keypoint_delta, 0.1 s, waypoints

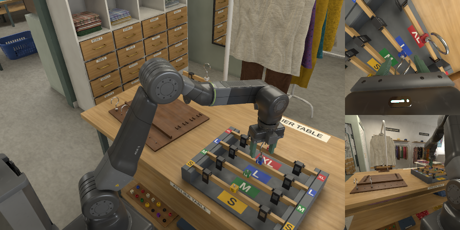R 291 701 702, 0 100 0, 97 0 23, 64. Base. Camera 834, -3 59 80, 100 5 0

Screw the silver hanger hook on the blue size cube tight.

R499500500531500452471499546 B499500500
